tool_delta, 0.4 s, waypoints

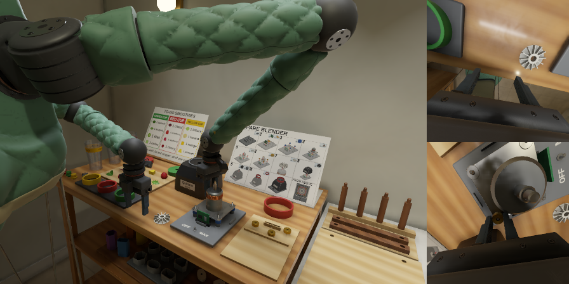R 6 455 853, 0 100 0, -73 0 -68, 24. L -252 476 767, 1 100 0, 84 -1 -54, 74. Base. Camera 524, 1 28 96, 100 -3 0

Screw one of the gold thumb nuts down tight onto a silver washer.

R500501500500500554491 L500499500 B500500500
